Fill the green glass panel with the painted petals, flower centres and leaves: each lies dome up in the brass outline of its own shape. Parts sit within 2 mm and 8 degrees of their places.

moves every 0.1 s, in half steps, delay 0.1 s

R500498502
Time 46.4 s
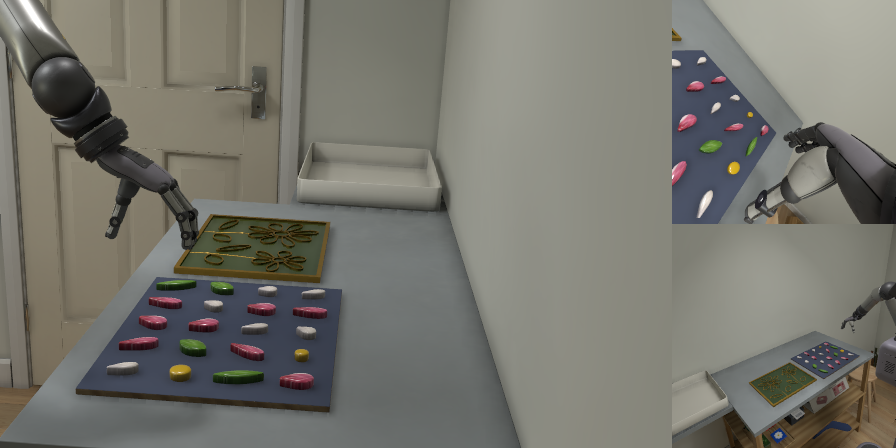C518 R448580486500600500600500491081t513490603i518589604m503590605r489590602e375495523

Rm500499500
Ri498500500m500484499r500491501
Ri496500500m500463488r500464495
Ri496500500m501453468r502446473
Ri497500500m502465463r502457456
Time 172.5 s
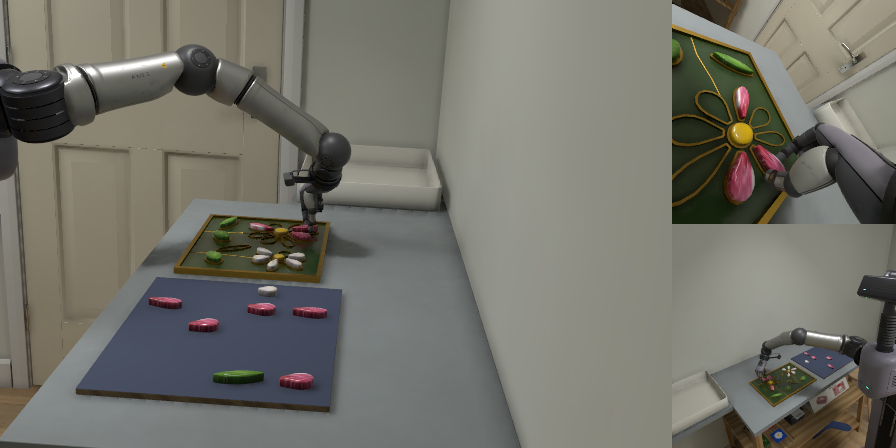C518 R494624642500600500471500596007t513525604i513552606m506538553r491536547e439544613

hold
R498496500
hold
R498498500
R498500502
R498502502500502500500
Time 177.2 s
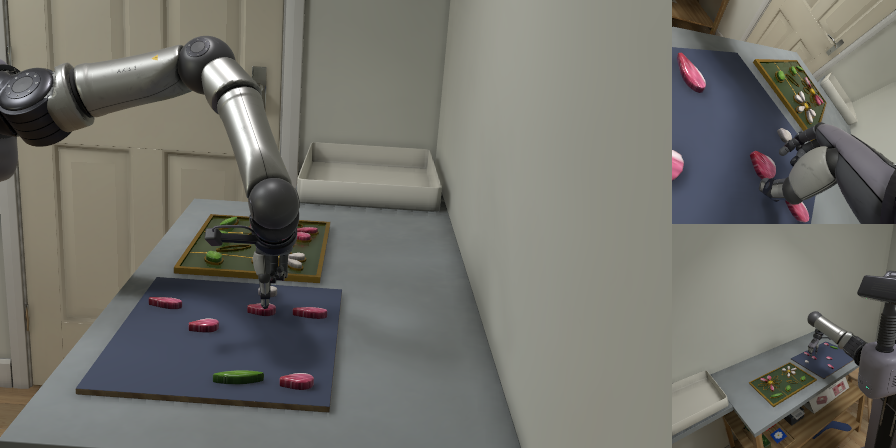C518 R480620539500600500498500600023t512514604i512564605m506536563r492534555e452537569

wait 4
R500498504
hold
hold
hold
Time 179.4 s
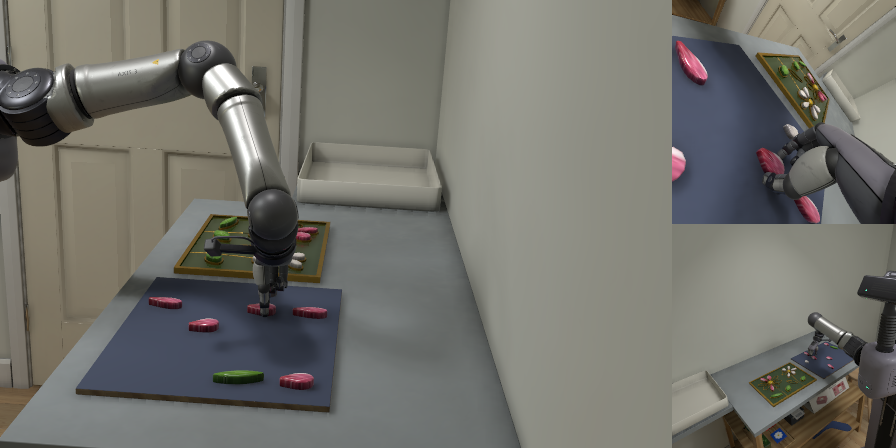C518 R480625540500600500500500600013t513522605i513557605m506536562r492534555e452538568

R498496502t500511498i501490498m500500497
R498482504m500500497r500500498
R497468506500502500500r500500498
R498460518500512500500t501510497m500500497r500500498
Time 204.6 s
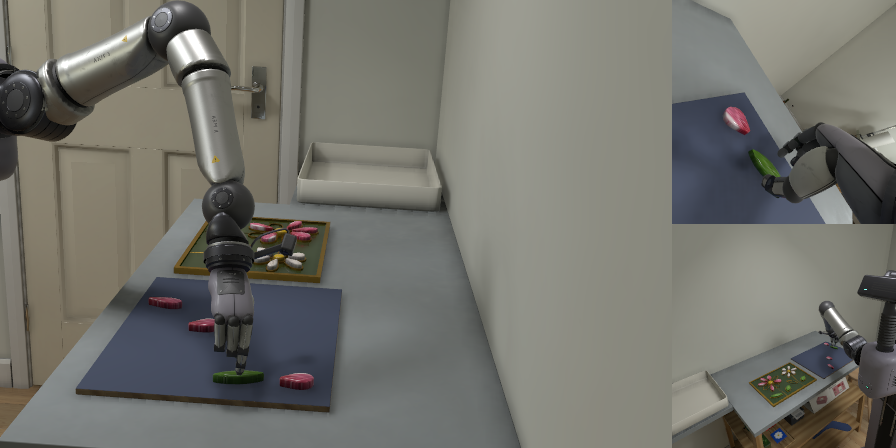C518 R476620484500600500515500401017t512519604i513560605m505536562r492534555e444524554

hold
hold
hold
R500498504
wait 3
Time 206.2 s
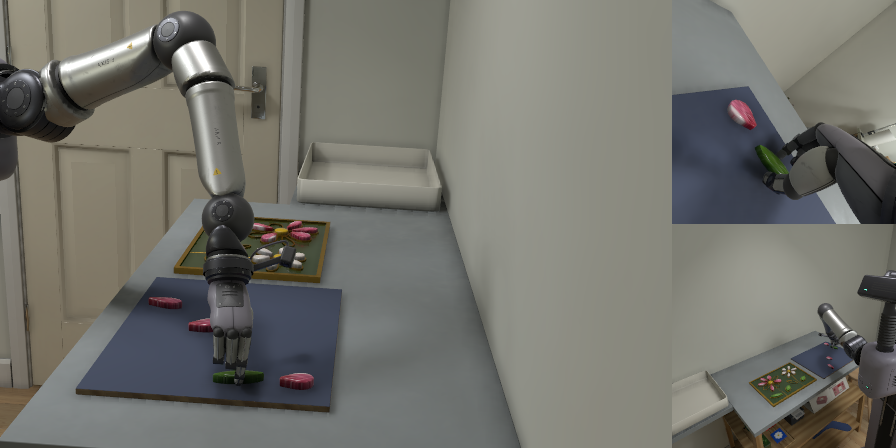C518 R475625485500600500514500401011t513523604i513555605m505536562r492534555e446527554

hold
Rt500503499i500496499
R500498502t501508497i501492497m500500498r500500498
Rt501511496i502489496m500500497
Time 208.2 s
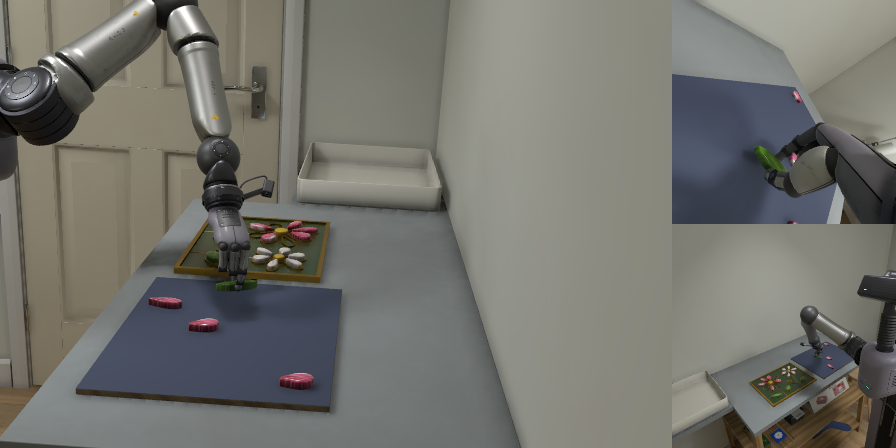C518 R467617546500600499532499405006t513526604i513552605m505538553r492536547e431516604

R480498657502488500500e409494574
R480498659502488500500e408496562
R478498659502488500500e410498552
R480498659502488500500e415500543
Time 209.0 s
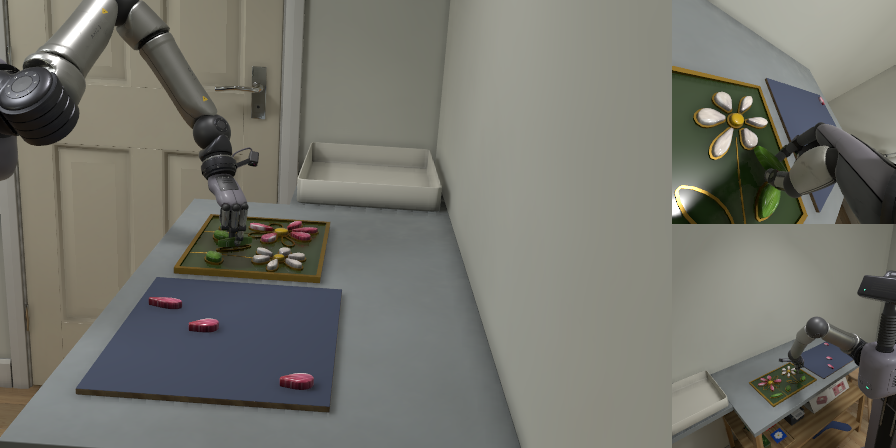C518 R461617600500600499545499411006t513526604i513552605m505538553r492536547e401517626

R489520579502494500500e482522518
R493522547e492520515
R495522524e503518510
R499516508500498500500
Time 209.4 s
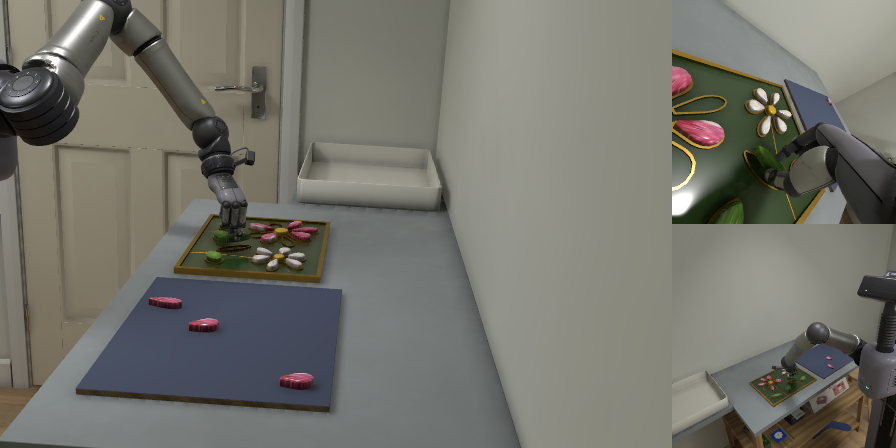C518 R459621613500600500548500412006t513526604i513552605m505538553r492536547e397521630

R500512502
R498506500
R498502500
hold
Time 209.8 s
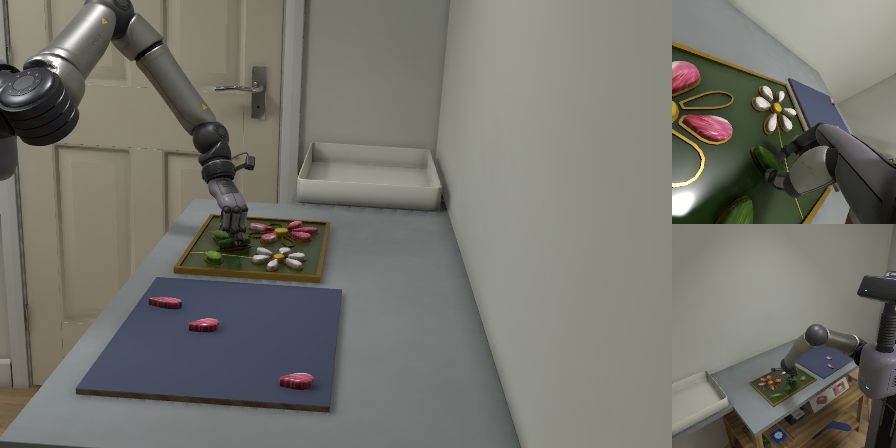C518 R459623613500600500549500413006t513526604i513552605m505538553r492536547e397523631

hold
hold
hold
R498498498
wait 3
R496500498
R496502498
R496504498
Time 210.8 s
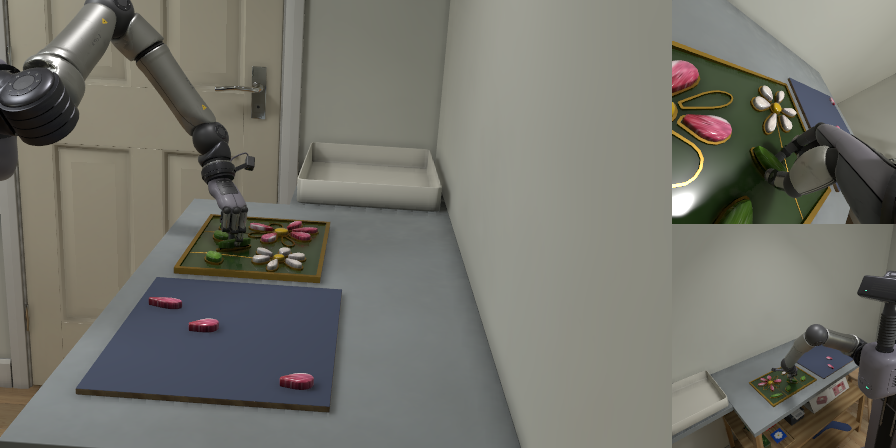C518 R459623613500600500549500413006t513526604i513552605m505538553r492536547e397523631

R498504498
R498504500
Rt501508498i501492498
Rt500503499i500497499
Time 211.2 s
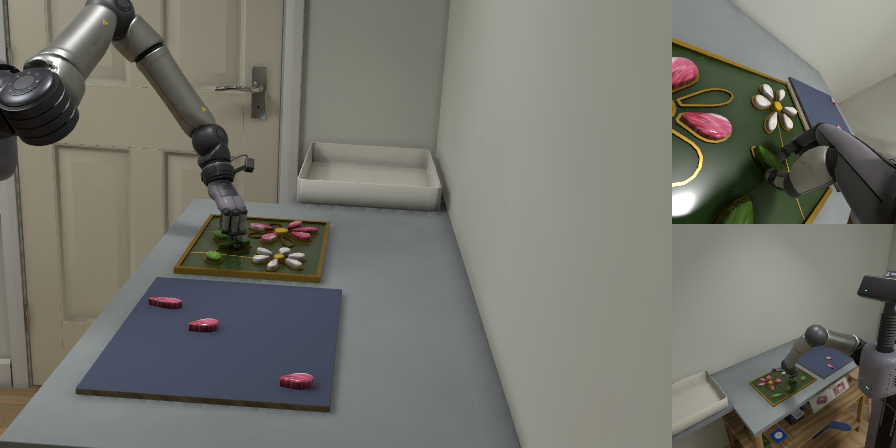C518 R459624613500600500549500413006t513526604i513552605m505538553r492536547e398523631

Rt500499500i500501500
Rt500498500i500502500
Rt500497500i500503500
Rt500498500
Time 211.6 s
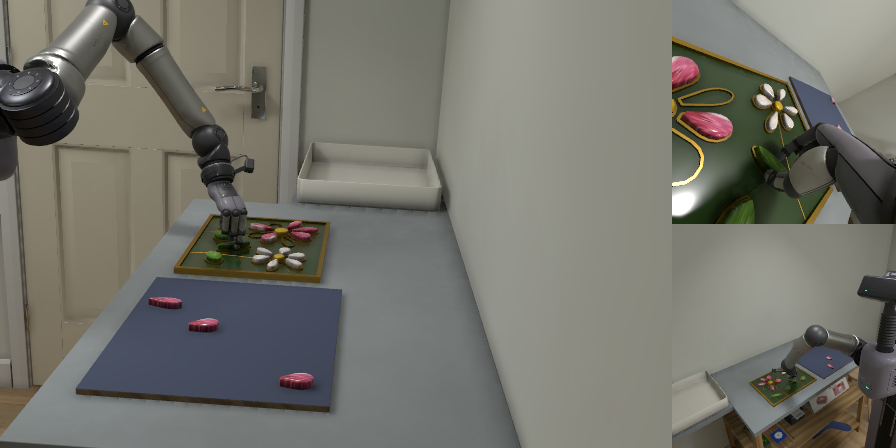C518 R459625613500600500549500413009t513524604i513553605m505538553r492536547e398523631

hold
Ri500502500m500499504r500499504
Rm500499506r500498505
R498484500m500499506r500498506
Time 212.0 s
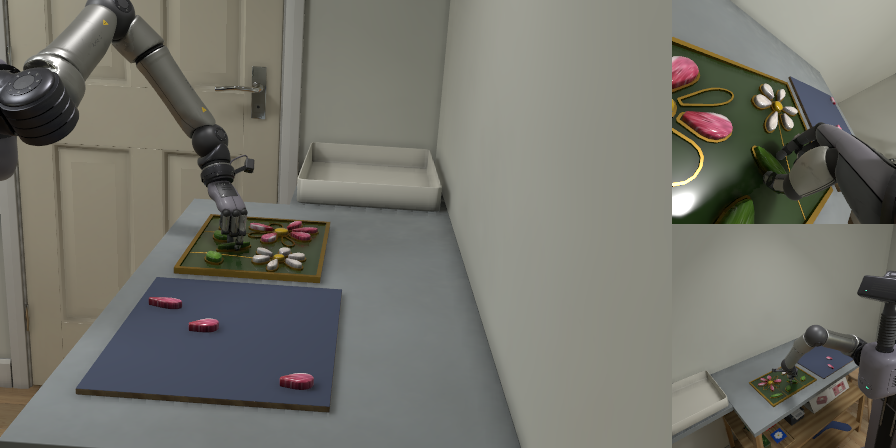C518 R459625613500600500549500413012t513522604i513556605m505537555r492535549e398523631

R498472498m500500505r500499505
R501462488500502500500t500499500m500500504
R505464474t500495500i499505500m500500502
R512470451500504500500t500492500i499507500m500500501
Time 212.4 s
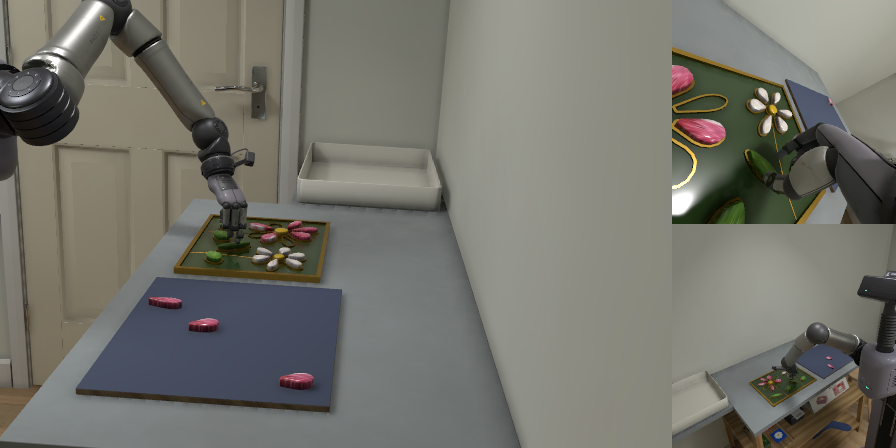C518 R459620612500600500548500412012t513522604i513557605m506536561r492534555e397521630

R521476426500506500500
R528484396500510500500i500503500
R534492375500512500500
R538498359500512500500
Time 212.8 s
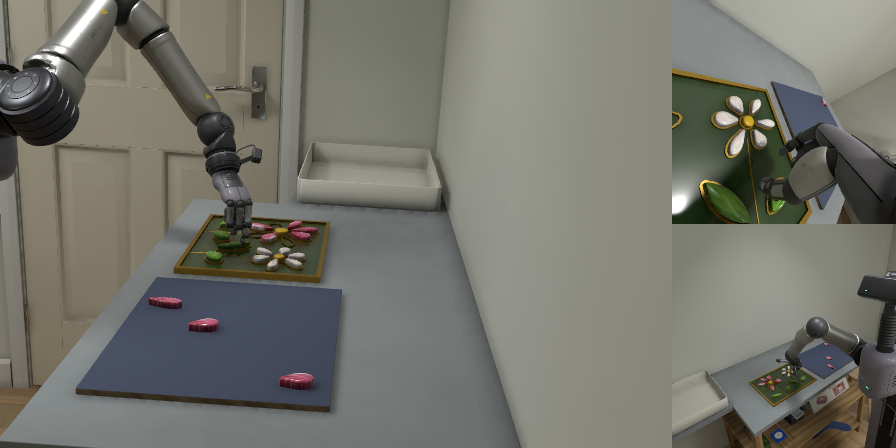C518 R463616598500600500545500410023t513515604i512564605m506536562r492534555e401517626

R541498354500512498500
R541498352498512498500
R539498353498512498500
R539498353498512500500
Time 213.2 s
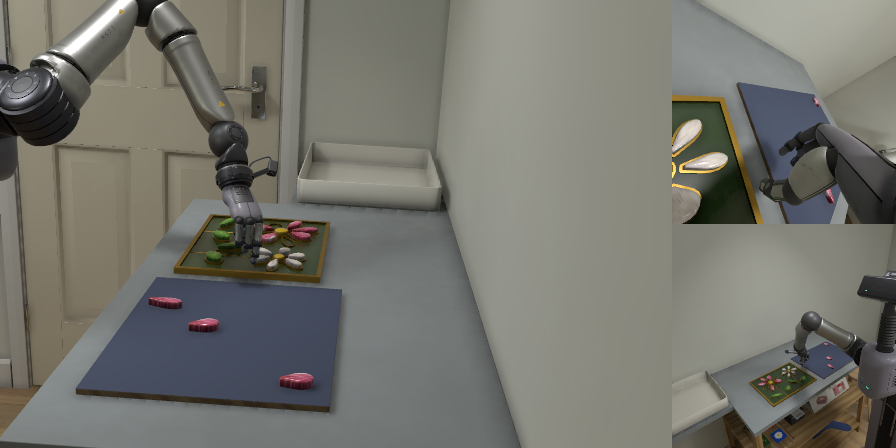C518 R471616573500600500538501407023t513514604i513564605m506536562r492534555e415516619

R539498353500512498500
R541498352500512498500
R541498352498512498500
R541498354498512500500
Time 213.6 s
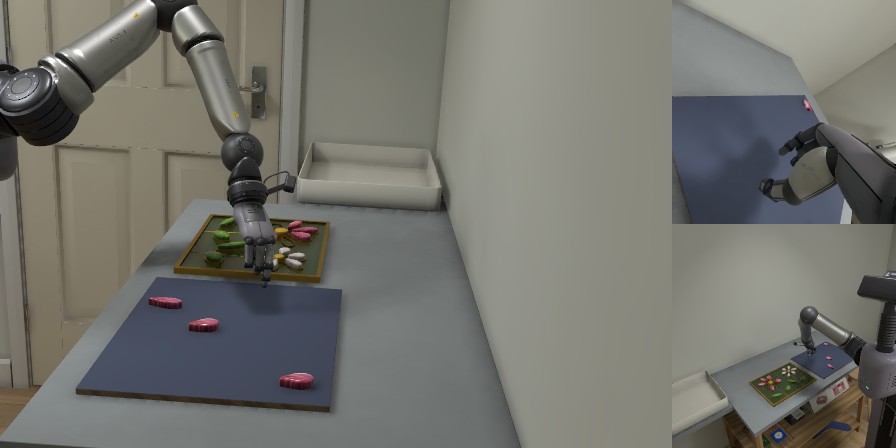C518 R478616547500600501531501405023t513514604i513564605m506536562r492534555e431516605

R541498354498512500500e558512382
R541498354498512500500
R541498354498512498500
R541498354498512498500
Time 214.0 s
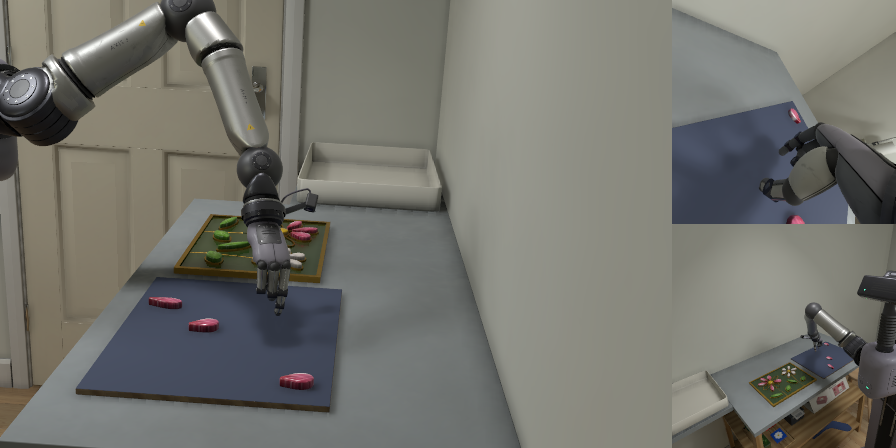C518 R485616521499600500524501403023t513514604i513564605m506536562r492534555e442518584

R541498356500512498500
R537502365500512498500
R534508379498510498500
R527512404498508500500
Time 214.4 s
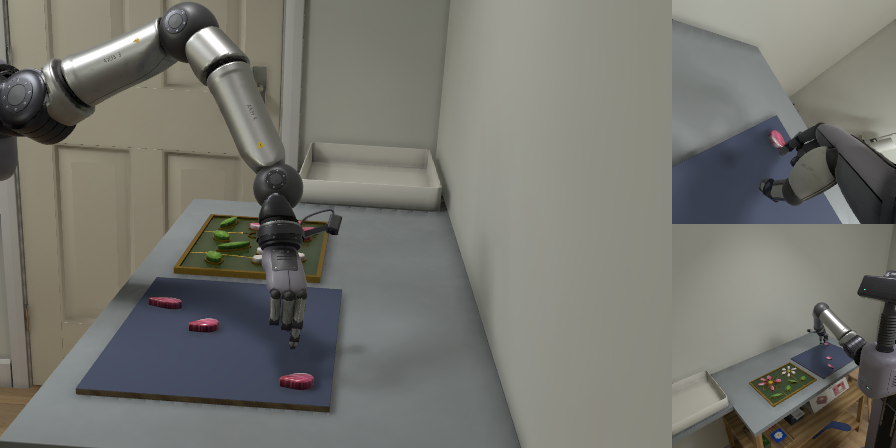C518 R492617496500600501517501401023t513514604i513564605m506536562r492534555e446524563

R522514430498506500500e513556453
R513512459e511542477
R506510481e509530493
hold
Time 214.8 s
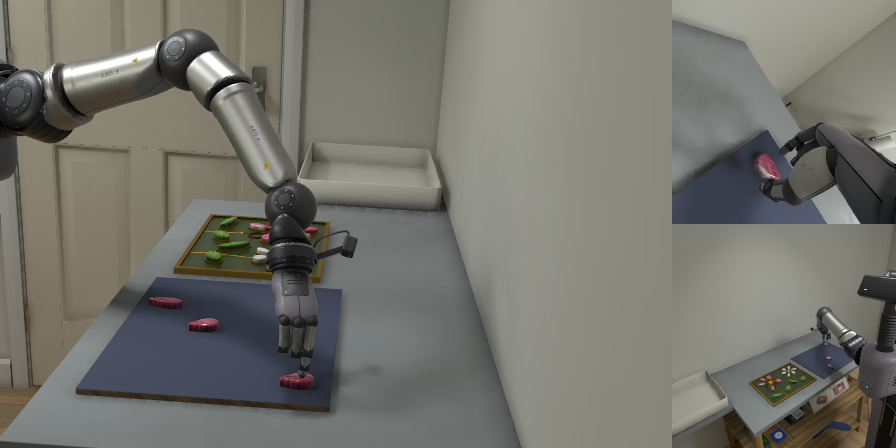C518 R496620484499600500513500401023t513514604i513564605m506536562r492534555e448533553

hold
R500498502
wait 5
R500498504
hold
hold
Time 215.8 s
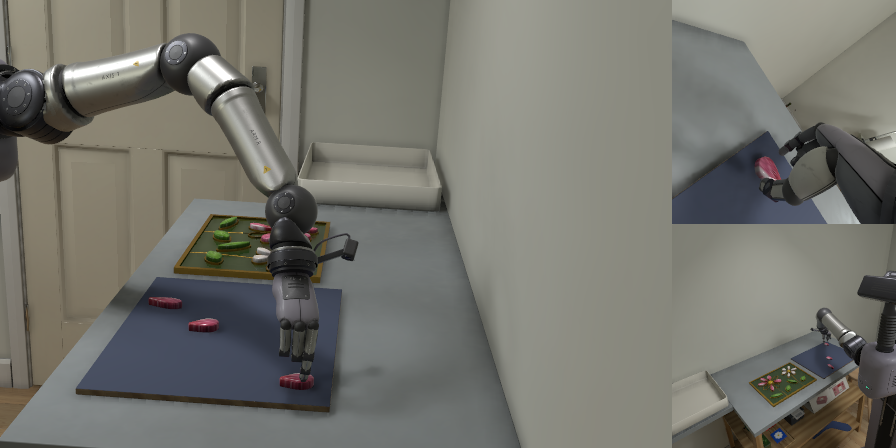C518 R496620484500600500513500401023t513514604i513564605m506536562r492534555e448535552

R498498502
hold
Ri500499500
R498506502t500505500i500495499
R500514502t500502500i500498500
R500518502500498500500t500504500i500496500
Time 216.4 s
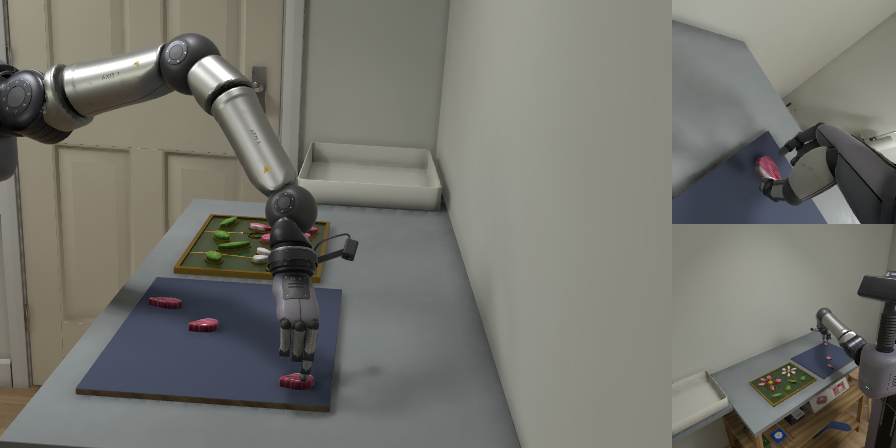C518 R496621484500600500513500401022t513515604i513562605m506536562r492534555e449535553

R500516502t500499500i500501500
R498512502i500501500
Rt500503500i500496500
Ri500496500
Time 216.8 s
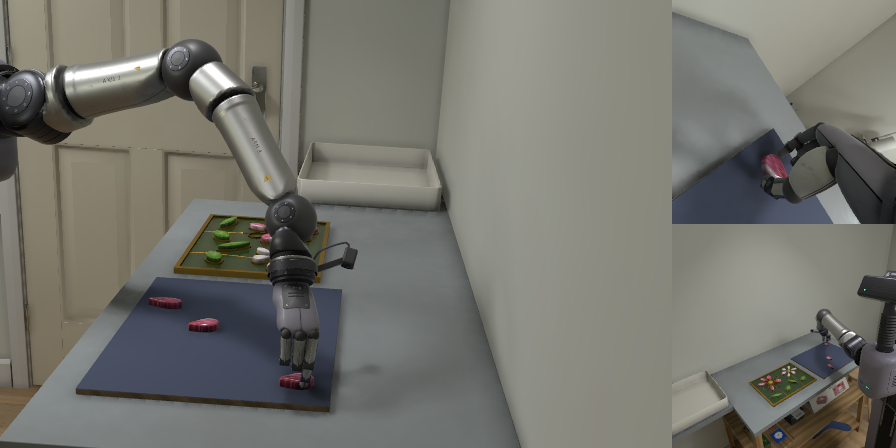C518 R496624484500600500514500401019t513517604i513561605m506536562r492534555e449537552

R500500502t500504500i500495500
Rt500504500i500496500
hold
Rt500501500i500498500
Rt500504499i501494498
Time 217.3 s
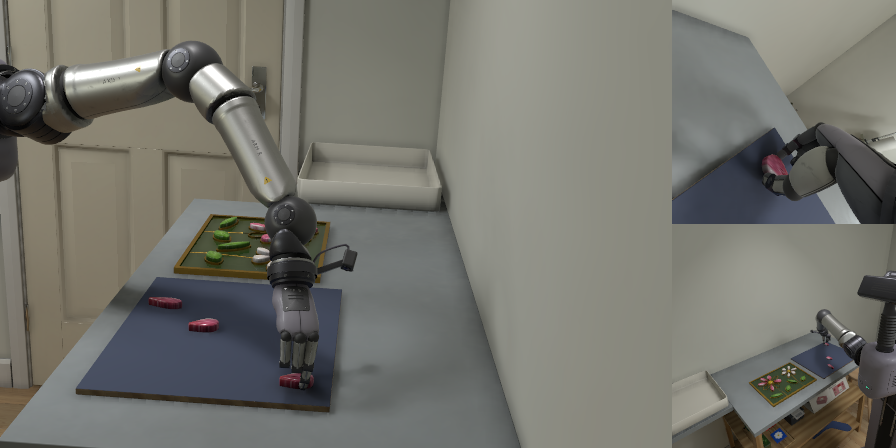C518 R496624484500600500514500401013t513521604i513557606m506536562r492534555e449537552

Rt501509498i502490497m500500498r500500498
R498496502t501510498i502489497m500500497
R498482504t501511497r500500497
R497468508m500500497
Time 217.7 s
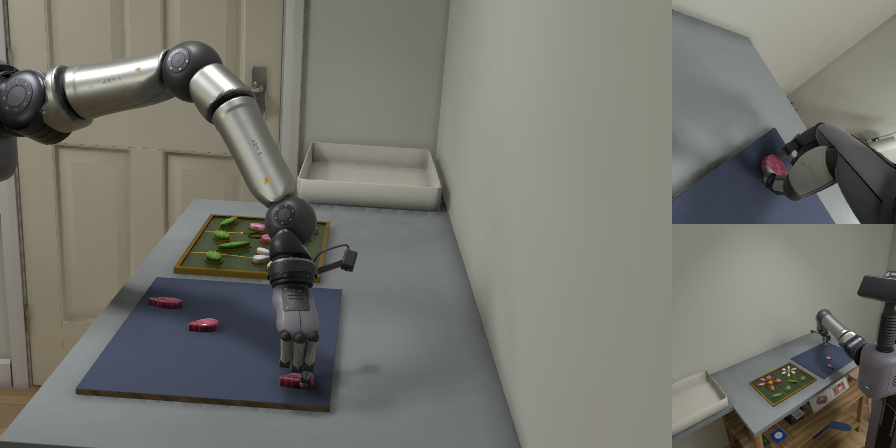C518 R496624484500600500514500401012t513521604i513555605m506536560r492534553e449537552

R494460521500494498500r500500498
R489462541500490500500m500500497r500500498
R486470569500480500500
R481478592500472500500t501510498m500500497r500500498
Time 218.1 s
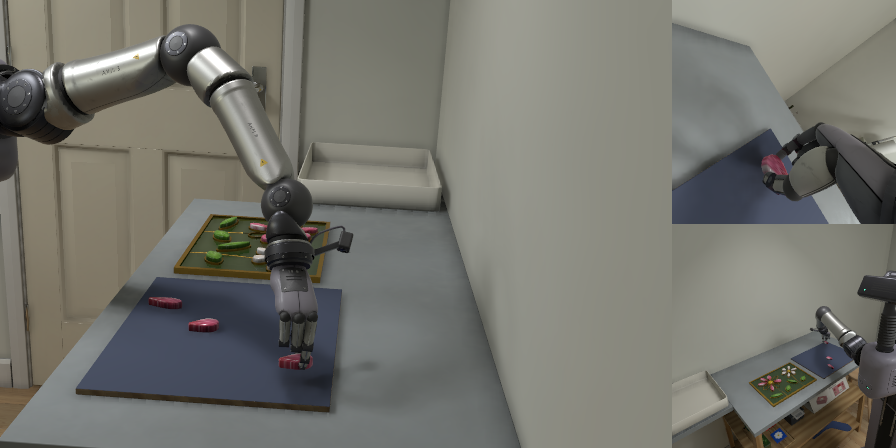C518 R495618488500600500518500402011t513522604i513555605m506536556r492534551e448532555

R479488616500464500500
R475494630500456500500r500501498
R474498638500450500500m500501499
R472498640500444500500
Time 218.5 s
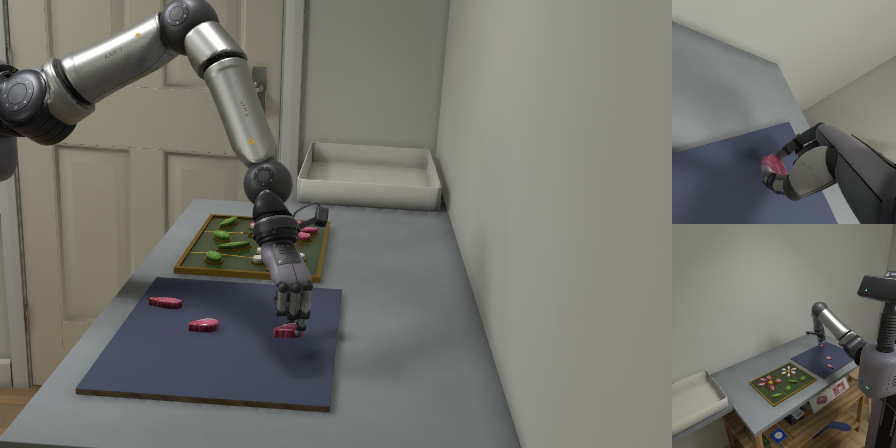C518 R492616508500600500540500408012t513522604i513555605m506536554r492534549e445522567

R472498640500440500500
R472498640500436502500m500501499r500501499
R472498640502432502500
R472498640502428500500e466472554
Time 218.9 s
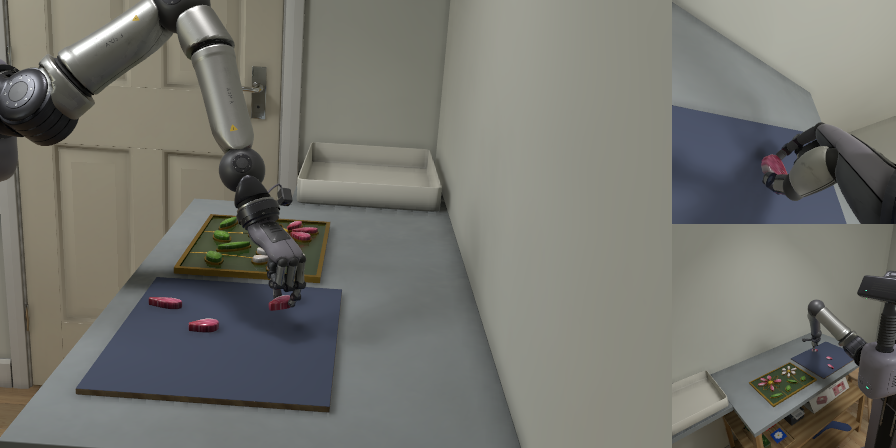C518 R487616532500600499570499429012t513522604i513555605m506538553r492535548e440515581

R472498640502424500500e466476549
R472498640502420500500e467480543
R474500640500416500500e469480527
R474500638500412500500e472480517
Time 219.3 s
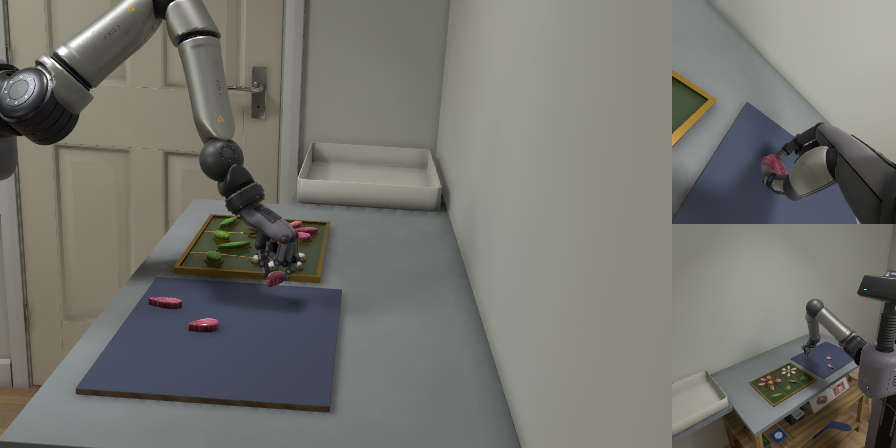C518 R482616557500600500595500468012t513522604i513555605m506538553r492536547e433511591

R474498638502406500500e477482505
R474498640502402500500e484484498
R474498640502398500500e489486489
R474498640502394500500e498490482
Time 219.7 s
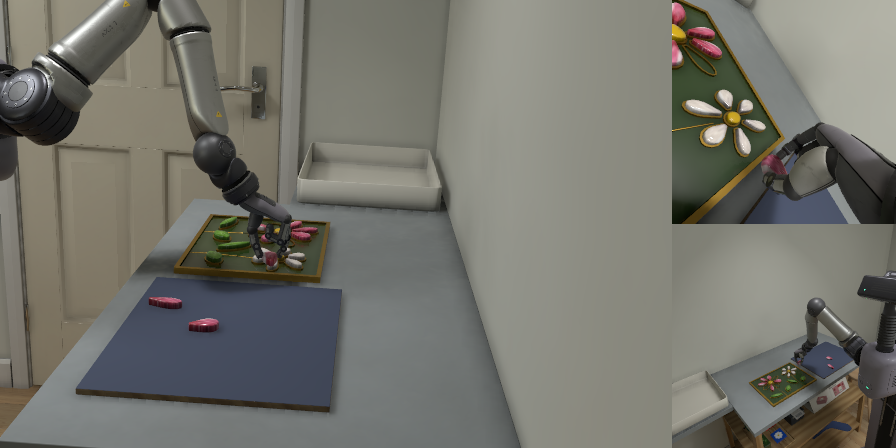C518 R478617581500600500597500524012t513522604i513555605m506538553r492536547e429508594

R476496640502388500500
R476496640502384500500
R476496638500380500500t502511497
R476498636500378498500e518526522
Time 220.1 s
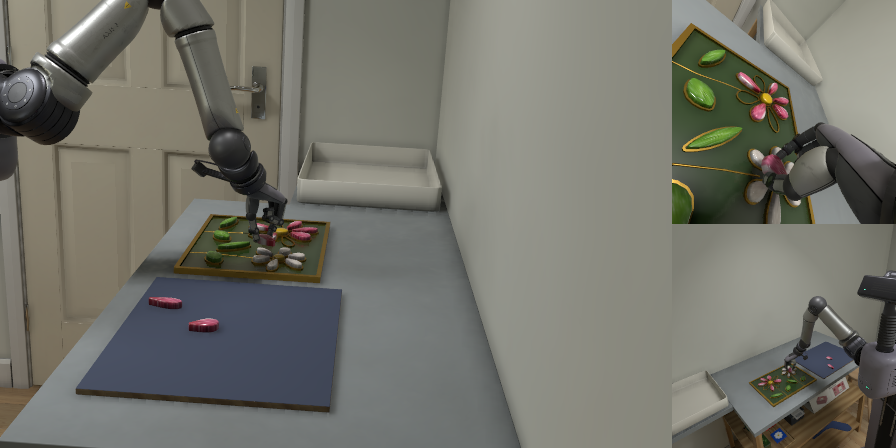C518 R473617606500600500561500579012t513522604i513555605m506538553r492536547e429507592

R479502628500382500500e517540546
R481508617500392500500
R483516593500412500500
R488520567502432500500
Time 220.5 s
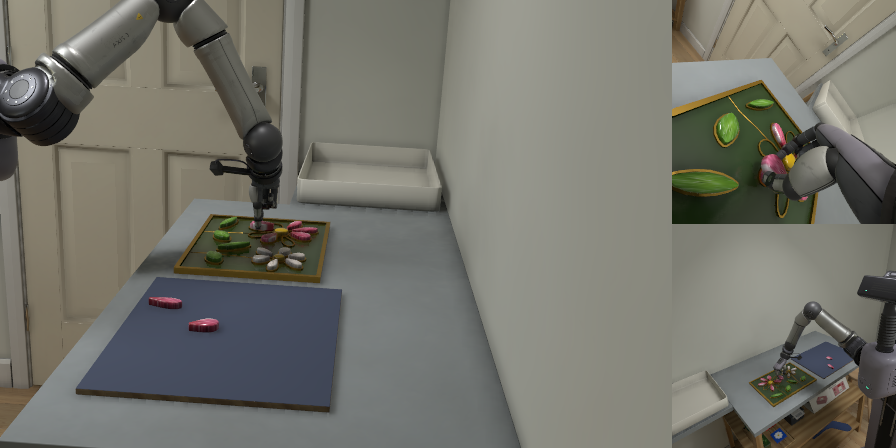C518 R469618628500600499496501600012t514522604i513555605m506538553r492536547e431512598

R492522539502458500500
R496522520
R497518508
R500512502
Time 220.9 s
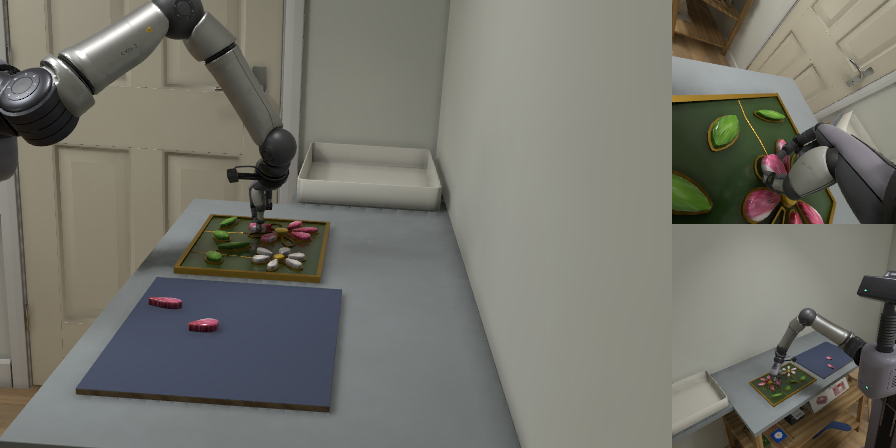C518 R468622635500600500471500596012t514522604i513555605m506538553r492536547e433519604

R500506500
hold
hold
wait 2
R498498500500498500500
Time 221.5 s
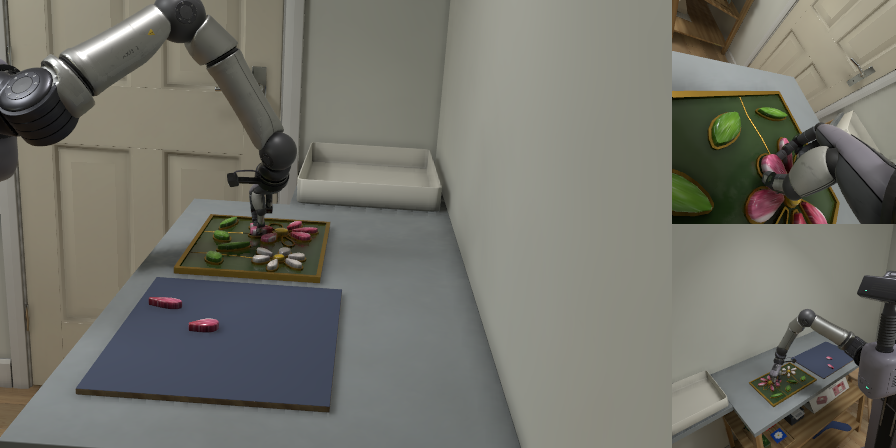C518 R468623635500600500471500596012t514522604i513555605m506538553r492536547e434521604

R496498498
hold
hold
hold
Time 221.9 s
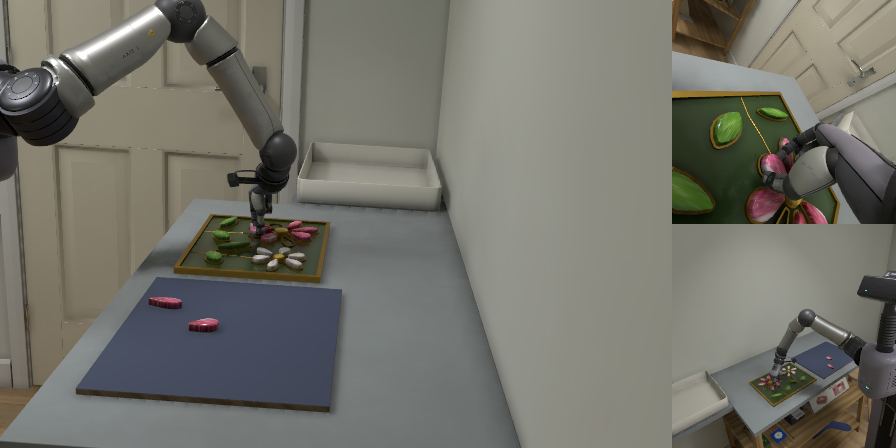C518 R468623634500600500471500596012t514522604i513555605m506538553r492536547e434521604

R498500500
R498502502500498500500
R498504502
R498504502
R498504500
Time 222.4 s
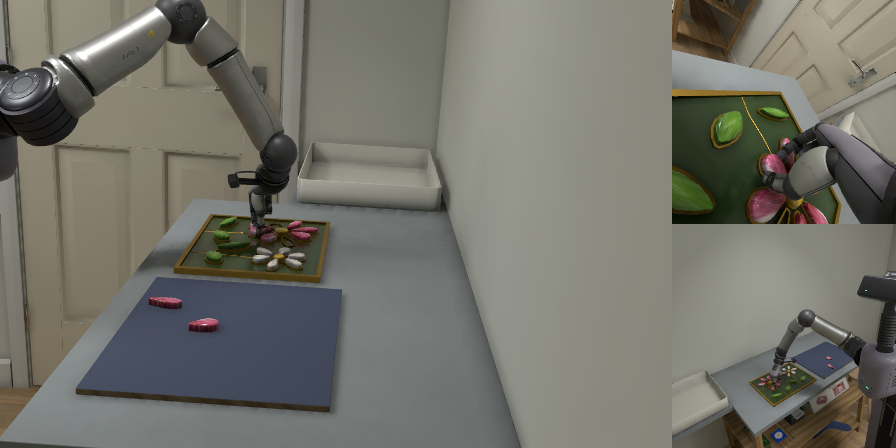C518 R468624635500600500470500595012t514522604i513555605m506538553r492536547e435521605

Rt500508498i500492498
Rt500503500i500497500
Rt500499500i500501500
Rt500498500i501502500
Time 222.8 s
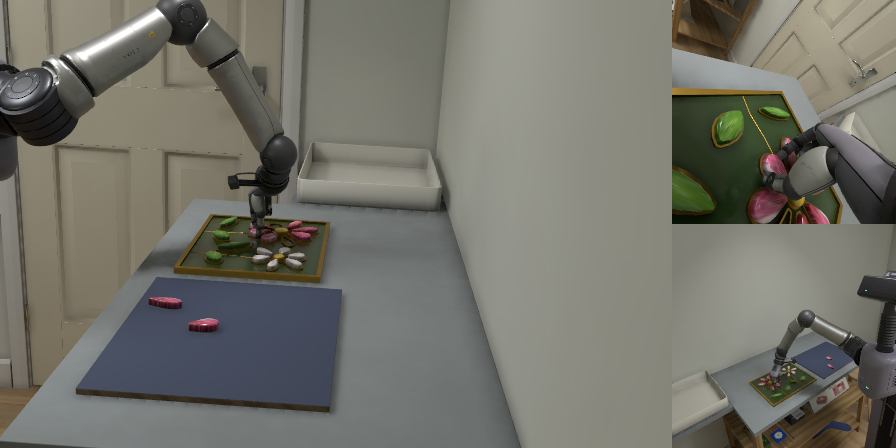C518 R468624635500600500470500595013t514521604i513556606m506538553r492536547e435522605

Rt500497500i500503500
Ri500502500
Ri500502500m500500501r500500501
Ri500502500m500499504r500499504
R498496500m500498506r500498505
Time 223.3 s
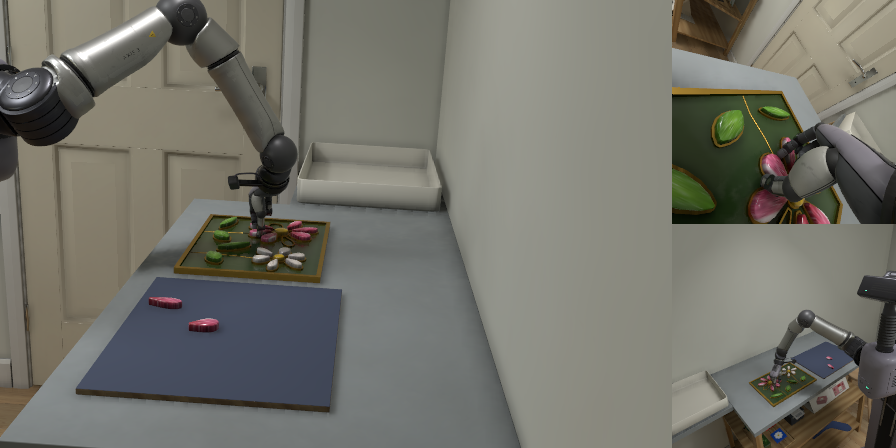C518 R468625635500600500470500595018t514518604i513559605m506538553r492536547e435522605

R498484500t499499500m500499506r500498505
R496472498m500500505r500499504
R493464489500502498500m500500504r500500503
R491464475
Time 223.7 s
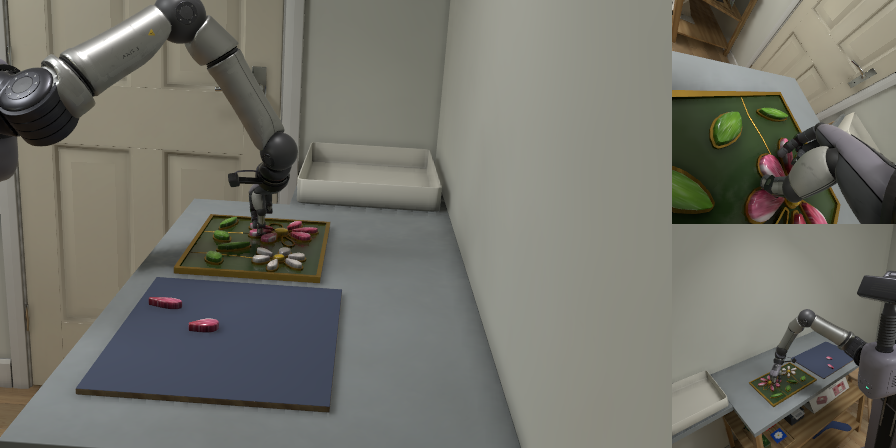C518 R468623635500600500470500595018t513518604i513561605m506536560r492533553e434520605

R486470450500506500500
R479476423500510500500e493460455
R470484394500516500500e497458439
R463492369500518500500e500460430
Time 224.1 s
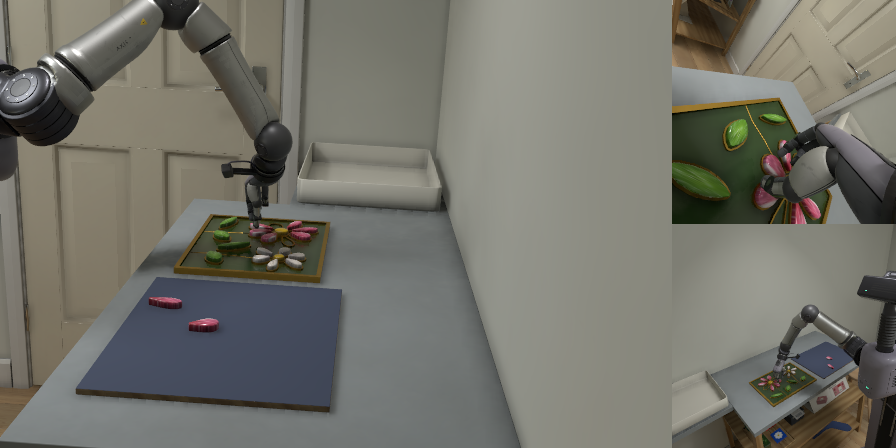C518 R466617627500600500473500596018t513518604i513561605m506536562r492534555e432514600

R456496356500520500500e502466428
R455498350498520500500e502474430
R455500350498522502500
R455500348498522502500e508498461
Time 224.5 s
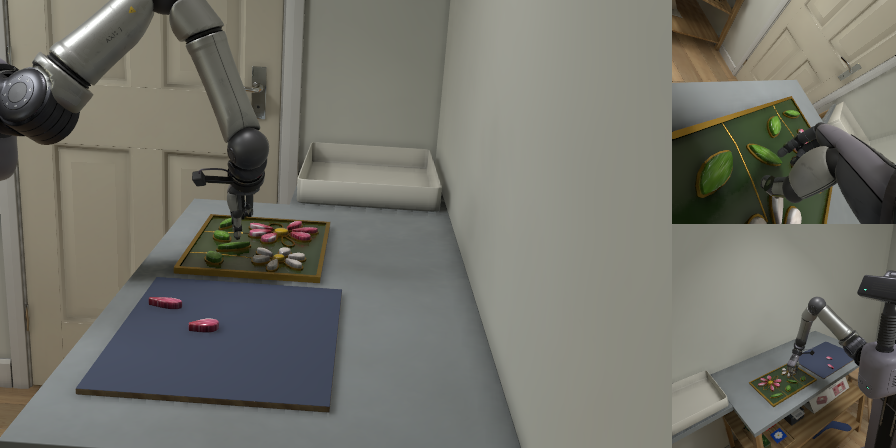C518 R460616603501600501484499599018t513518604i513561605m506536562r492534555e432508588

R457500348500522502500e516508468
R457500348500520500500e524518468
R457500348498520500500e536532470
R457500348498520500500e541538462
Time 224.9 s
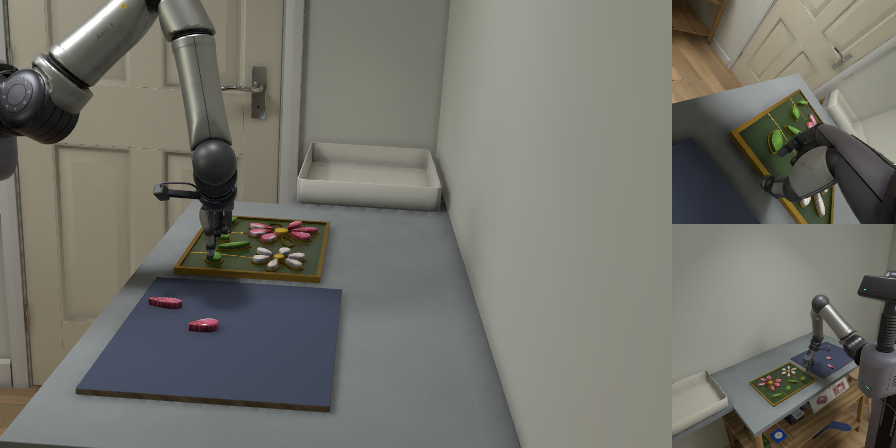C518 R452616577500600501498499600018t513518604i513561605m506536562r492534555e434508580

R460504359498520500500e540542450
R464508373498518500500e535544438
R469514398498514502500e529542441
R476516425498510502500
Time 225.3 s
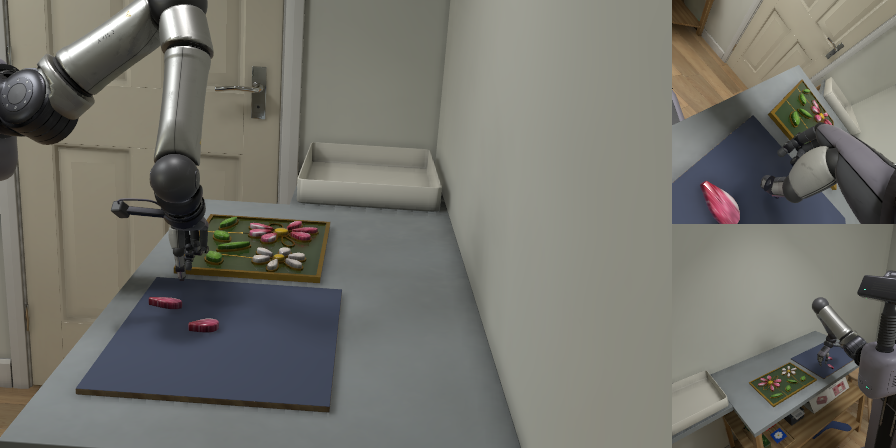C518 R445617552501600501510499599018t513518604i513561605m506536562r492534555e440515571

R487516456
R494512479498504500500
hold
R498502500
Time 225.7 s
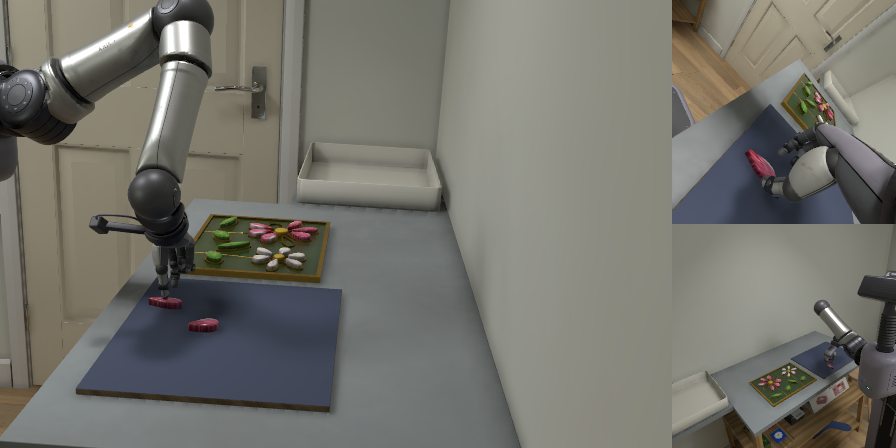C518 R442620541500600500515500599018t513518604i513561605m506536562r492534555e444520565

hold
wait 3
R500500504
hold
hold
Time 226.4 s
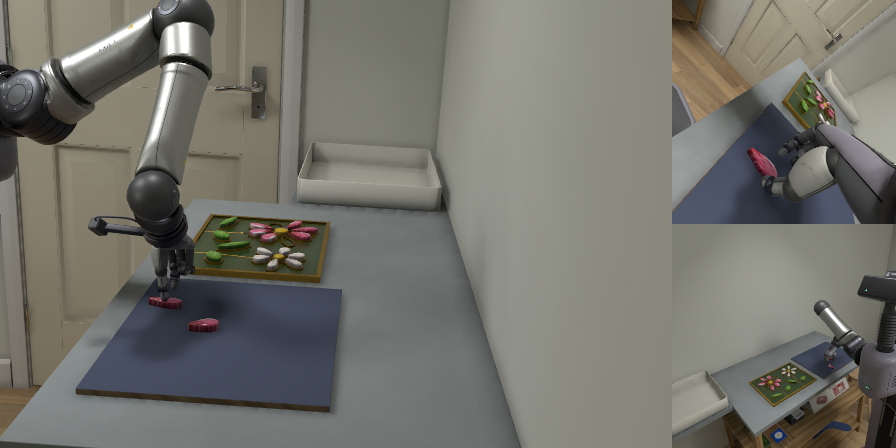C518 R442620541500600500515500599018t513518604i513561605m506536562r492534555e444520565

hold
R498506502
R498514504t500505499i500495499
R498520504t500502500i500498500
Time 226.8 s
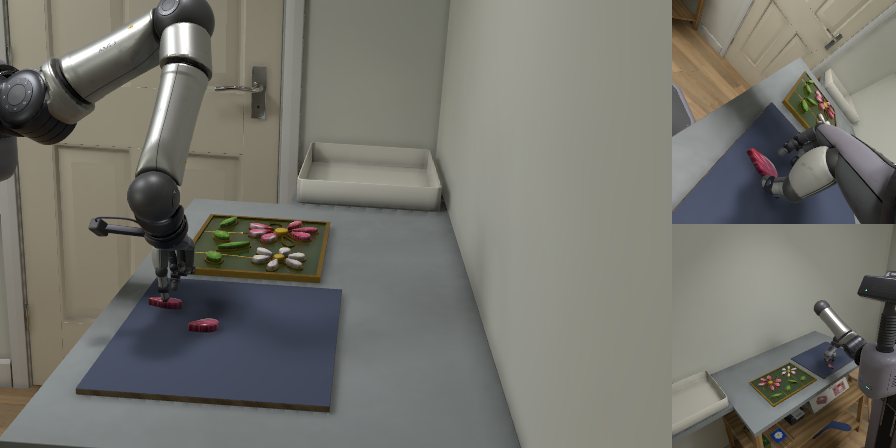C518 R442621541500600500515500599018t513518604i513561605m506536562r492534555e444520564

R500518502t500504499i500496499e511518495
R500514502t500500501i500501500e512520503
Rt500503500i500497500e511518507
R498504502t500501501i500499501
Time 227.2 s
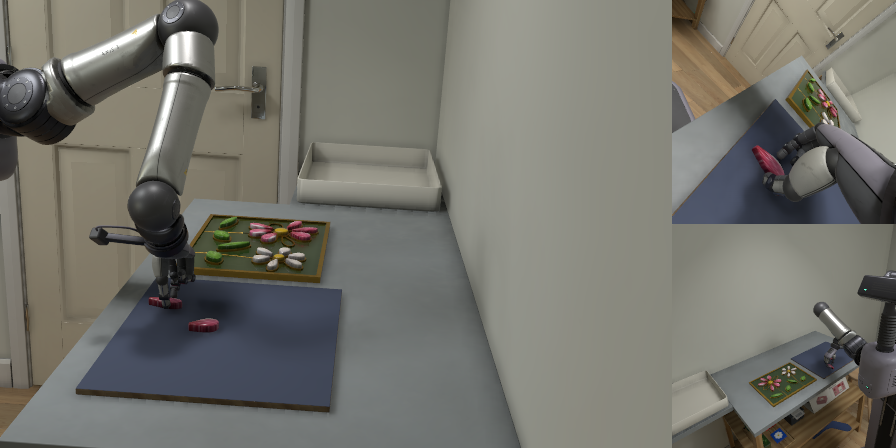C518 R442624542500600500515500599014t513521604i513558605m506536562r492534555e445523564

Rt500505500i500497500
Ri500496500
Rt500505500i500495500
Rt500501500i500499500
